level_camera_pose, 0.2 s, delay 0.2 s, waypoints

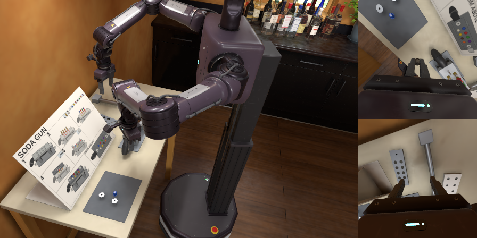R -303 796 1118, 0 100 0, 41 0 91, 68. L -132 818 743, 0 100 -1, -53 1 85, 12. Base. Camera 1812, 6 66 75, 100 -9 0
R424699529500600500541500591068 L467704436500600499447501585012 B500500500

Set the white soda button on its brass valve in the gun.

R424699530500600500541500591068 L466705470500600500448500585000
